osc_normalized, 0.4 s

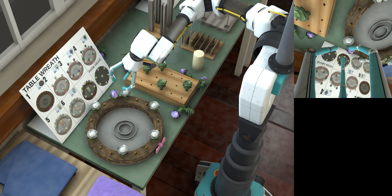R 578 53 918, 36 7 -93, 0 100 7, 43, tips 0 -26 198, 24 15 199, -25 14 199. Base. Camera -119 942 2229, 33 -52 -78, -85 -53 -1

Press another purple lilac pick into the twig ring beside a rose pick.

[0.280, -0.619, -0.024, -0.098, 0.000, 0.075, 0.47, 0.000, -0.009, 0.008, 0.008, -0.002, -0.002, -0.002, 0.006, 0.000, 0.000, 0.000, 0.000]
